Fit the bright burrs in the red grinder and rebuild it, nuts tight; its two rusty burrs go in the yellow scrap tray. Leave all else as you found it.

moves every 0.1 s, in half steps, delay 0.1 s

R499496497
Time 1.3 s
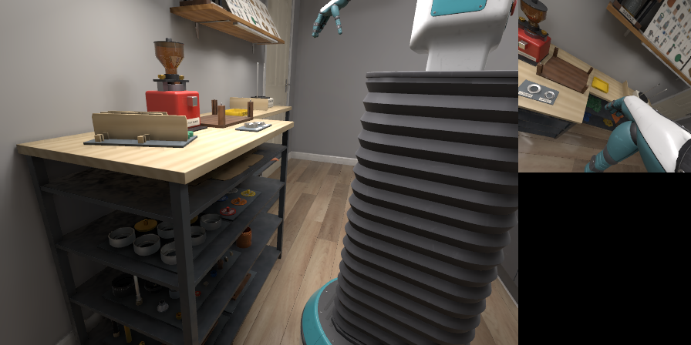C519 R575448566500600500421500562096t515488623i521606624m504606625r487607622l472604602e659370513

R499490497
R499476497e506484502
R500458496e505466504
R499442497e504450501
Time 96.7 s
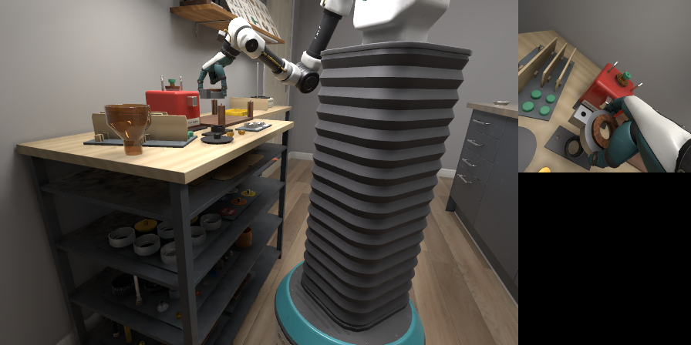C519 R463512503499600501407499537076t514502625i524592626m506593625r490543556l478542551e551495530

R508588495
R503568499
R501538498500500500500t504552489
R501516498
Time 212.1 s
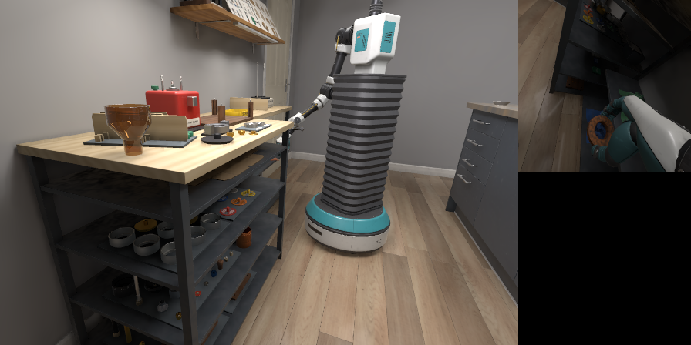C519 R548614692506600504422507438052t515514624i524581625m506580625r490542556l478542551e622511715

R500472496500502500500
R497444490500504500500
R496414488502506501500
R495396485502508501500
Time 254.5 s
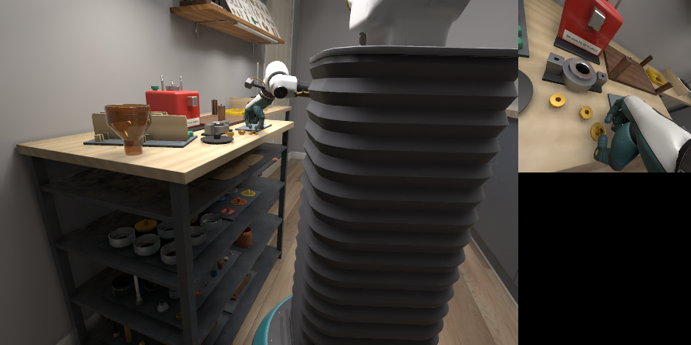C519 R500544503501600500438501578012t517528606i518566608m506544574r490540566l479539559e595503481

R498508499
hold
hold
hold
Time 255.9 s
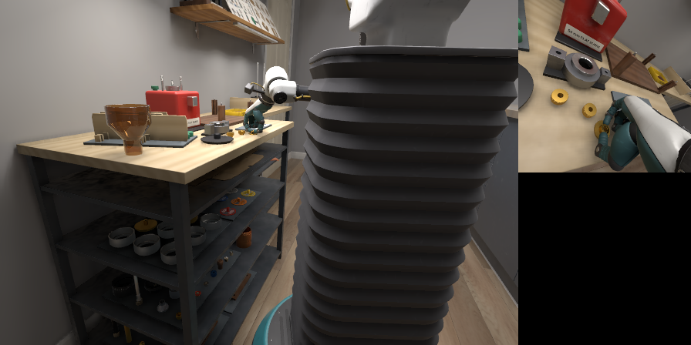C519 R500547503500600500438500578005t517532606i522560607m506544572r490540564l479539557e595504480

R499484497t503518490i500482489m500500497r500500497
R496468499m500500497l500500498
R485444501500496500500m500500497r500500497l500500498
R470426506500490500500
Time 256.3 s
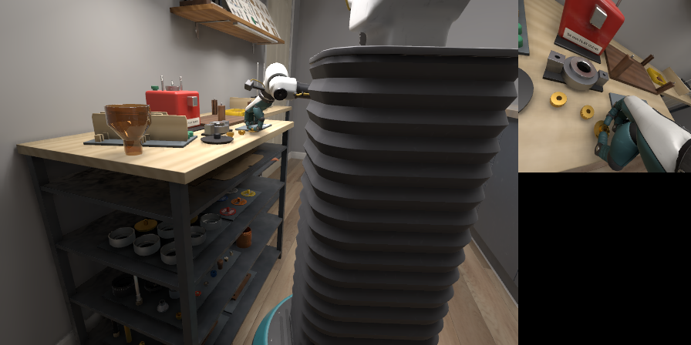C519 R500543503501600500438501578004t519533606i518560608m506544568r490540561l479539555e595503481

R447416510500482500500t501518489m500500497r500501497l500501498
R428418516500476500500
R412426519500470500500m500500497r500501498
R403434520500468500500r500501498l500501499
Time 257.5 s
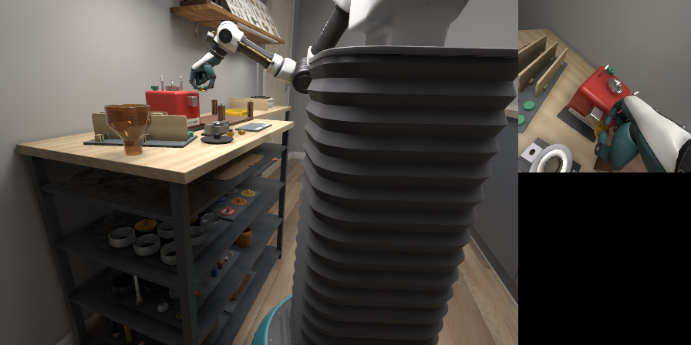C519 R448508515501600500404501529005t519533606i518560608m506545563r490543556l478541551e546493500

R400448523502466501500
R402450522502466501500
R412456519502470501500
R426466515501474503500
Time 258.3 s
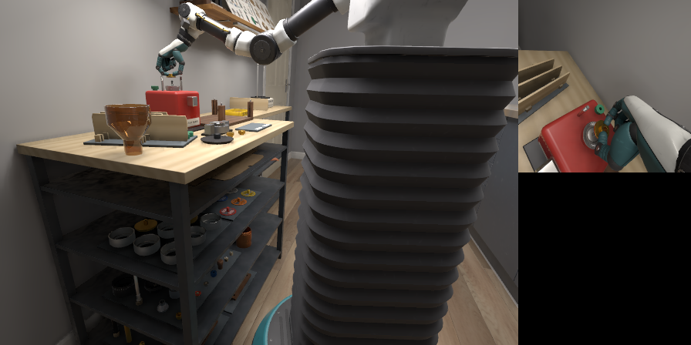C519 R419498522502600500400502494005t519533606i518560608m506545563r490543556l478541551e511472491

hold
hold
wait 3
R505494498
Rt500518490i504481488
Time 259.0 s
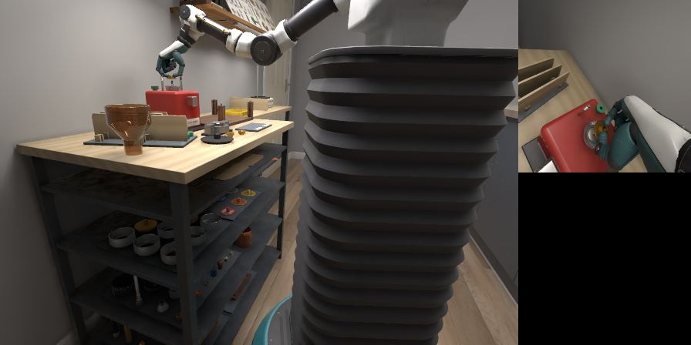C519 R419498522501600500400501494005t519533606i518560608m506545563r490543556l478541551e511473491

R505496498
hold
hold
hold
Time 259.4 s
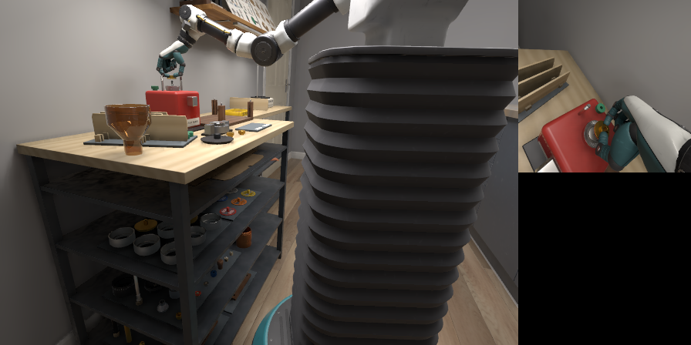C519 R419498522501600500400501494005t517533606i518560609m506545563r490543556l478541551e511473491

R503500499502500505500
R504506500505500510500
R504510500505500508500
R503510499
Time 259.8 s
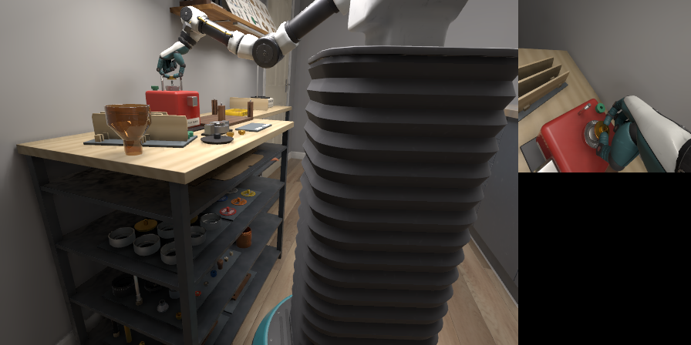C519 R419499522498600502400498494004t516533606i518560609m506545563r490543556l478541551e513475492

hold
R503502497
hold
hold
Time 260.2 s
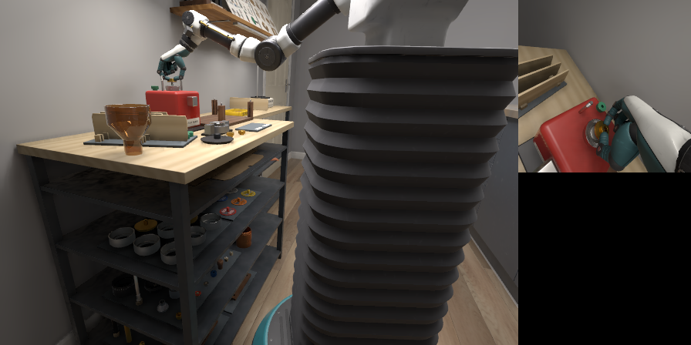C519 R419501522496600503400497494004t516533606i518560609m506545563r490543556l478541551e514476492

hold
R503506497
R503518497
R503522497
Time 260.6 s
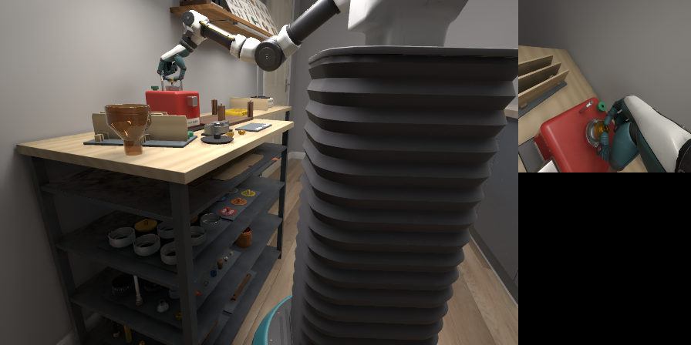C519 R419502522496600503400496494004t516533606i518560609m506545563r490543556l478541551e515477492

R501516498
hold
R503500499
hold
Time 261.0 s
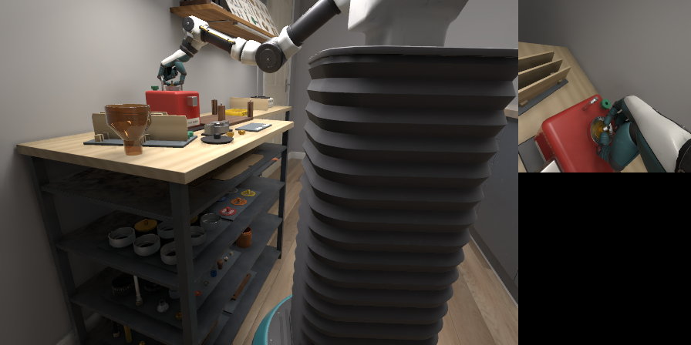C519 R419506522496600503400497495004t516533606i518560609m506545563r490543556l478541551e515478491

hold
Rt503514493i503485491
Rt501505498i501494497
R503496499t500499500i501501500
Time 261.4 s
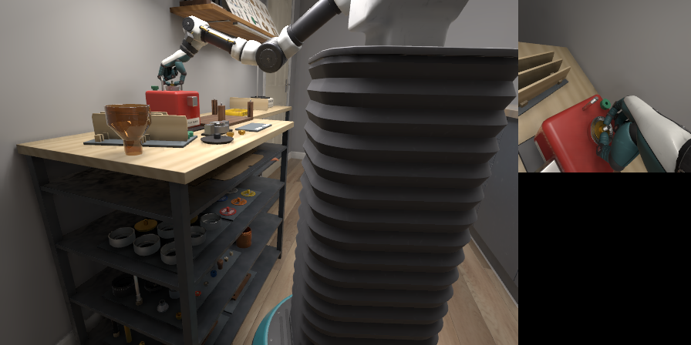C519 R419506522496600503400496494005t516533606i518560609m506545563r490543556l478541551e515478491

Rt499496500i500503500
Rt499494500i500505500
Rt500494500i499506499m500499505r500500503l500500503
Rt501498500i499504499m500498507r500499503l500499503
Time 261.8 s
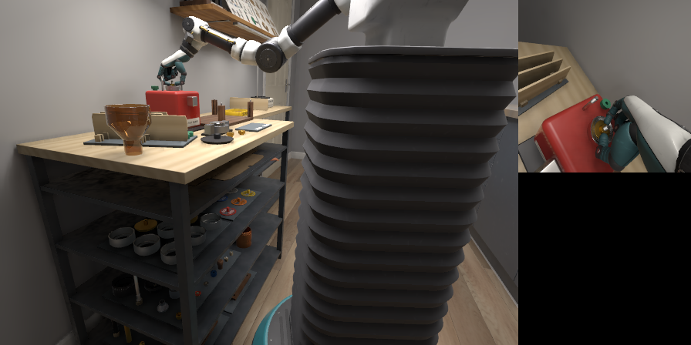C519 R419506522497600503400497494010t516529606i518563609m506545563r490543556l478541551e515478491

Ri499501499m500498508r500498507l501498506
Rm500500506r500499504l500499504
Rt501501500m500501504l500500503
R501492496r500500502l500500502
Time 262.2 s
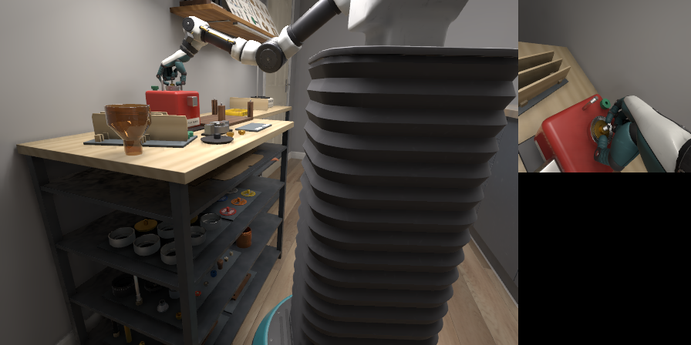C519 R419506522496600503400497494012t517527606i517566608m507543571r490541562l478540556e515478491

R501478496
R501460496m500500501r500500502
R503450499r500500502l501500501
R503454499
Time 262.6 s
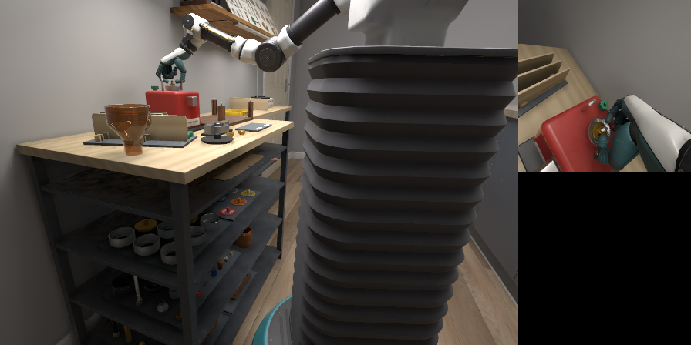C519 R419503522496600503400497494012t517528606i517566608m507544574r490541564l478540558e515477492

R503470497
Rr500499501l500499501
hold
R503496499
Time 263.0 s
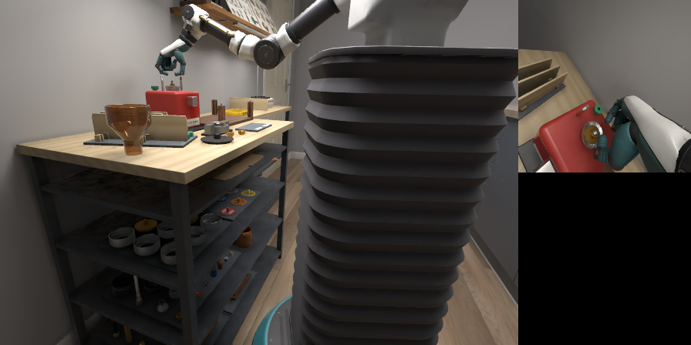C519 R419497522496600503400497494012t517528606i517566608m507543574r490541565l479539559e514475492

hold
Rt500499501i500501502m500500501
Rt501493509i499509511m499501512
Rt501479517i500524517m498511532
Rt500468516i504533514m499540547
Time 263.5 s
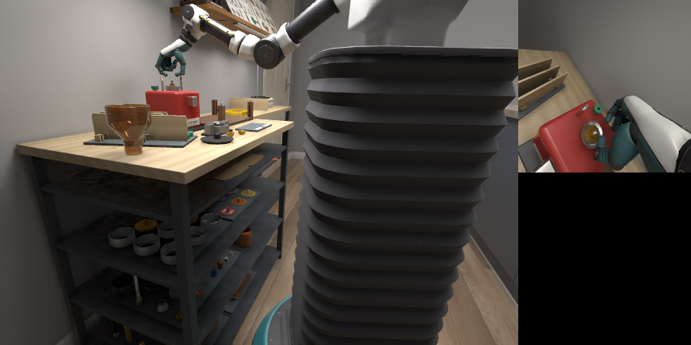C519 R419497522496600503400497494018t518524612i517572615m506543581r490540566l478539560e514475492

Rt498469508i507528506m501559538
Ri506513501m502547520
Rt498490498i504505499m502529503
Rm500511499
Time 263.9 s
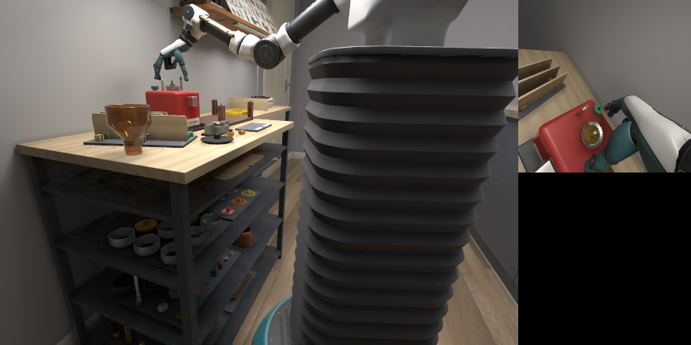C519 R419497522496600503400497494095t516491624i523603625m506599626r490540566l478539560e514475492

hold
hold
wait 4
R495482496500502500500t500506501i500497501m500496500
R484472492498508499500t500517502i500488501m500488500
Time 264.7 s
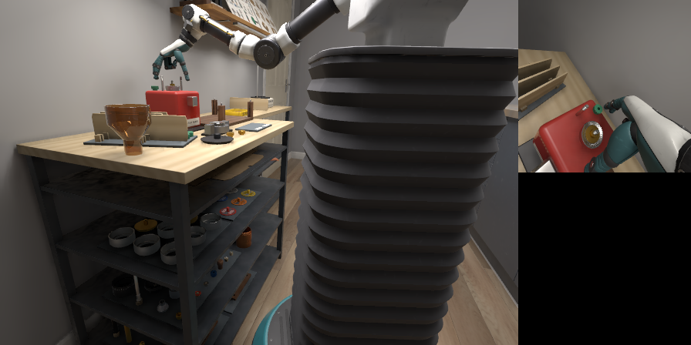C519 R419497522496600503400497494096t515488623i524606624m506606625r490540566l478539560e514475492

R464474487498518499500t499517501m500488500
R449490481497526497500t499513500i500489500m500488500
R439502480497530497500t500511500i500490500m500488500
R443510481497528497500t500515500i500489500m500488500
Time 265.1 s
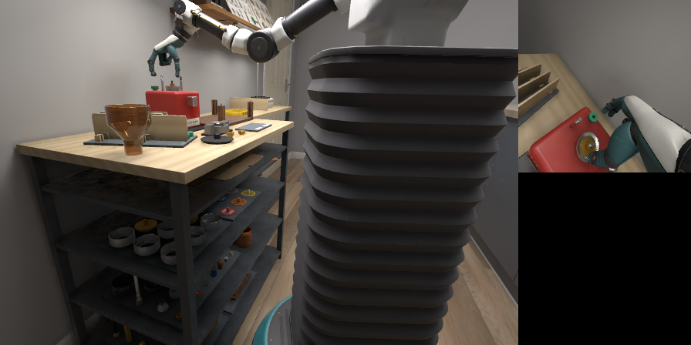C519 R413494520498600502400498505073t515505624i524593626m506594625r490540566l478539560e506470487

R462518486499520497500t500516500i500489500m500488500
R484522492501512498500t500511500i500489500m500488500
R497516497t500502500i500488500m500488500
Rt500502500i500495500m500495500
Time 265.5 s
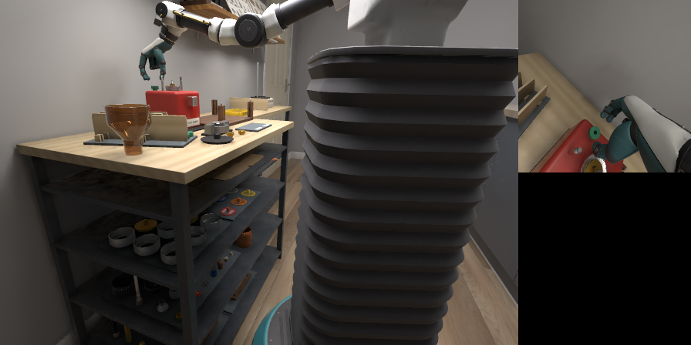C519 R404498518501600500402501520043t515521624i524579626m506579625r490540566l478539560e499462480

R503496497t500498500
Rt501509498i499496499m500497499r500500499l501501499
Rt500501500i500497500m500498500r500501500l501500500
Rt501510498i499493499m500495499r500500499l500501499
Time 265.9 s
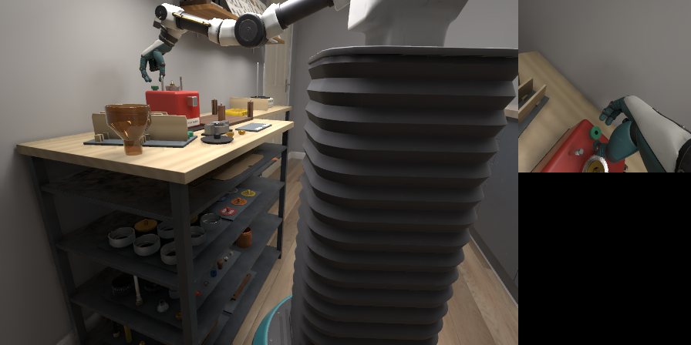C519 R404498518500600500402500521036t515522624i524573626m506573625r490540566l479539560e499462480

Rt500499500i500499500m501500500r500500501l500500501
R503506497t500497500i500501500
R503522497t499495501
R503532497
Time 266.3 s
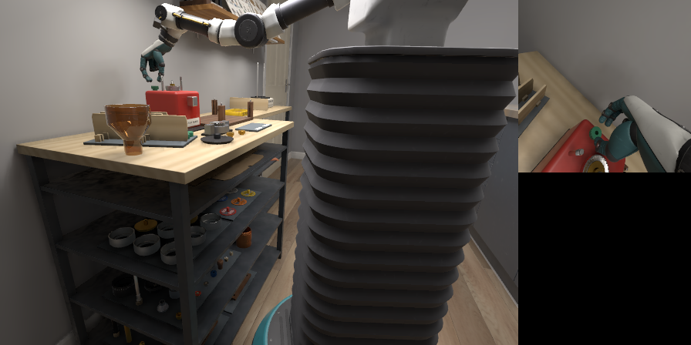C519 R404499518500600500402500520029t516526623i523569625m507570625r490540566l479539560e499462479

R503528497499500502500
R503516497l500500499
hold
hold
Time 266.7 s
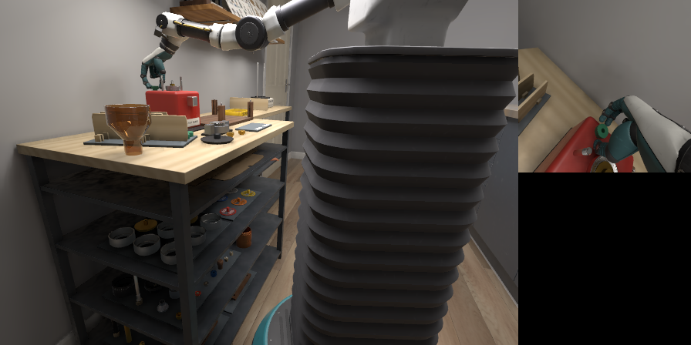C519 R404505517500600500402500520033t515523624i523571625m507571625r490540566l479539560e500464479

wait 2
Rt500506500i500494500m499495500
Rt500503500i500499500m499499500
Rt501514497i499493499m499494499r500500498l500500499
Rt500504500i500495500m500496500r500500499l501500500
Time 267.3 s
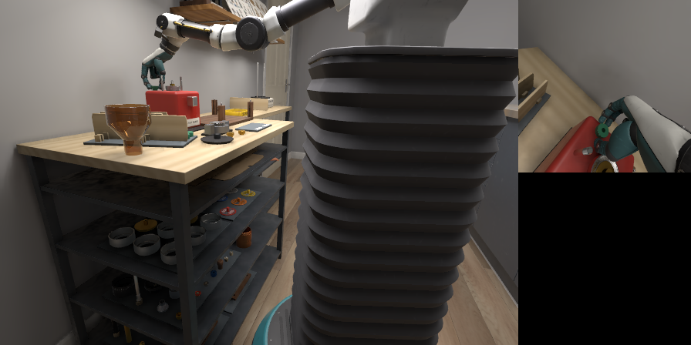C519 R404505518500600500402500520026t515526624i523567625m506568625r490540566l479539559e500464479

Ri500496500r499500500
Rt500503499i500498499m500498499
Rt502519493i499493497m500494497r500501498l500500498
Rt504531487i498487495m500488494r500500497
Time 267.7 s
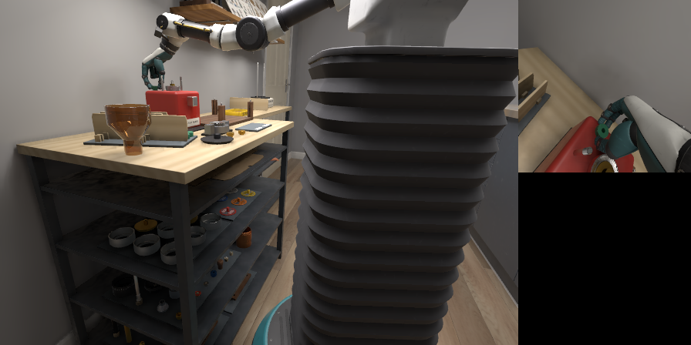C519 R404505518500600500402500521021t515529624i523565625m506565625r490540566l479539559e500464479

R503494497t504530487i498485495m500487494l501500497
R503482497500498500500i498484495m499485494r500500497l501501497
R505468498500496500500i498483495r500500497
R515456501502486501500l500500498
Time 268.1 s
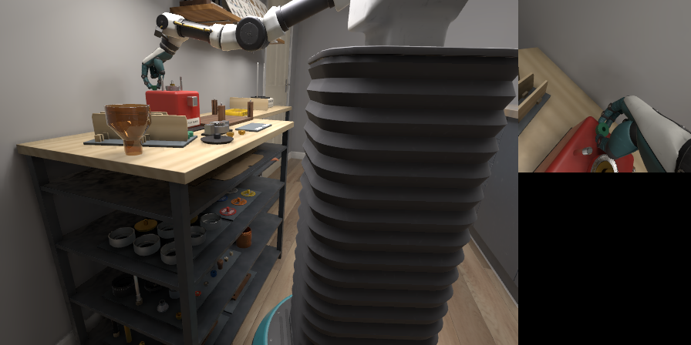C519 R404505517500600500402500520017t516533623i524565625m506565624r490540563l479539556e500464479

R526456503500474500500t503529487r500501497l500500498
R535460504500466500500
R535466504500464500500i497484494r500501497l500501498
R533476504500464500500
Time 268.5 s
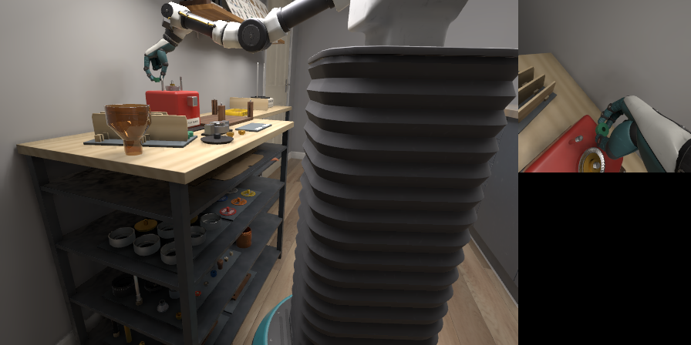C519 R408497518500600500400500505016t516533623i524564625m505564624r490541559l479540554e502465484

R532478505498464499500
R533478504498464499500r500501498l500501499
R535478504500464500500
R535482504500464500500
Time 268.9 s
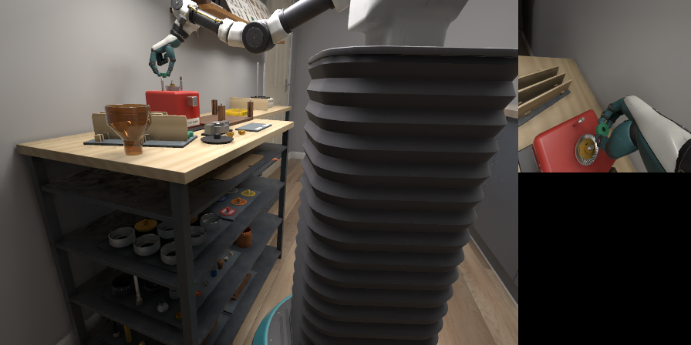C519 R414493520500600500402500480016t516533623i523564625m505564624r490541557l478541552e505464490

R533486504498466499500
R522500504498476499500
R513516500500488500500
R507514498500496500500
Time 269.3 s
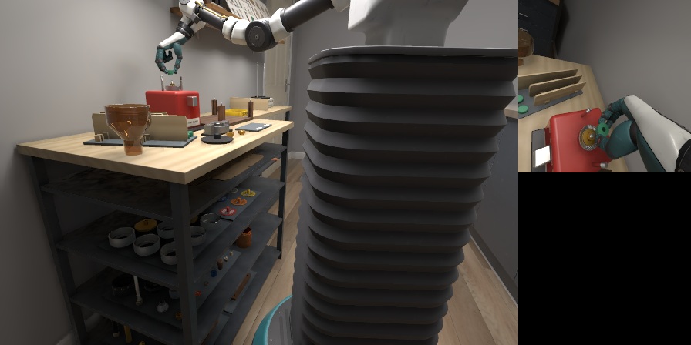C519 R420491521500600500409500459016t516533623i523564625m505564624r490542556l478541551e507462494

R505504498
hold
Rt502529487r500501500l500500499
hold
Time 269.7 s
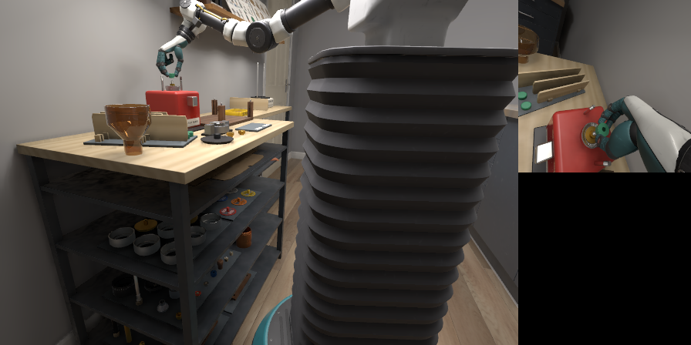C519 R420494521500600500410500457016t516533623i523564625m505564624r490542556l478541551e507463495

R503498497
R503504497497500501500
R503508497
R505510498
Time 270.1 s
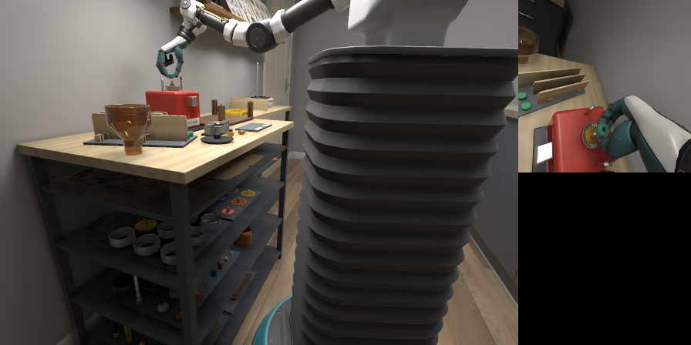C519 R420495521500600499410499457016t515533623i523564625m505565624r490543556l478541551e508463495

R503512497
R503514497
R503510497
hold
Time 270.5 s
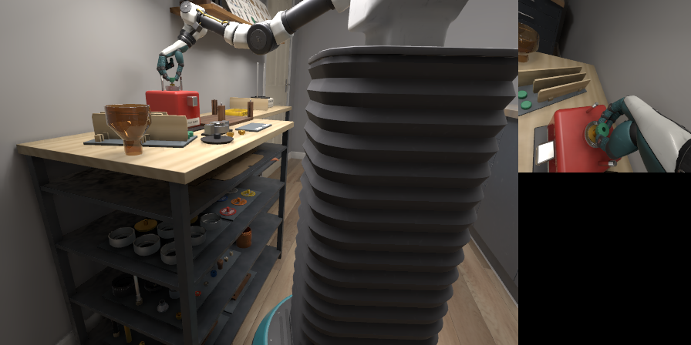C519 R420498521500600498410499457016t515533623i523564625m505564624r490543556l478541551e508464495

hold
R501500496501538498500
R501500496501574498500
R503498497501598498500
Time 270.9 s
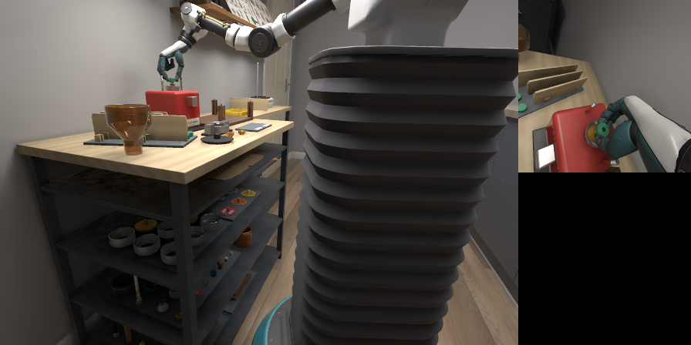C519 R420498521500600499404500471016t515533623i523564625m505564624r490543556l478541551e509466495

R503500499501606498500
R503498499501594498500
R503498499500554500500
hold
